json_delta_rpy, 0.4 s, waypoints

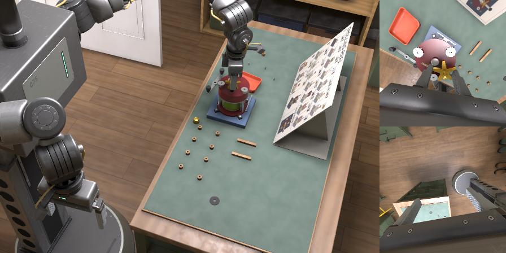R 441 -371 458, 0 0 -100, -99 -10 0, 110. L 551 434 187, 0 0 -100, 35 -94 0, 47. Base. Camera 868 -813 1418, -23 61 -76, 93 37 2

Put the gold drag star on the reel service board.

{"right": {"position": {"x": -0.3, "y": -0.1, "z": 0.0}}, "left": {"position": {"x": -0.8, "y": 2.3, "z": 32.4}, "rotation": {"roll": 0.0, "pitch": 0.0, "yaw": -0.2}, "grip": 0.33}}
